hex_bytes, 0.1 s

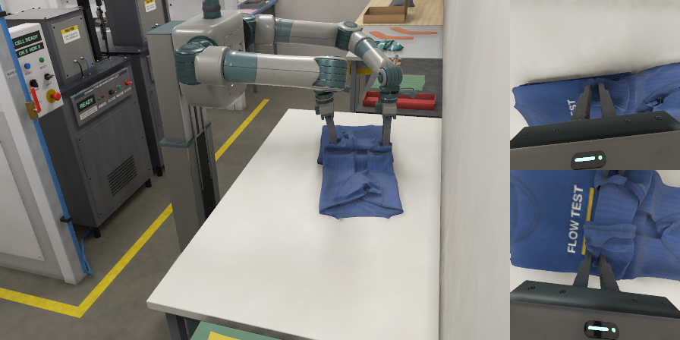R 253 801 1643, 19 98 -4, -16 -1 -99, 19. L 446 801 1601, 0 100 0, -16 0 -99, 19. Base. Camera 1687, -4 49 87, 100 7 0

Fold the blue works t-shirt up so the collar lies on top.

7FD813801800800800E4F7FD808802800800800E45800800800
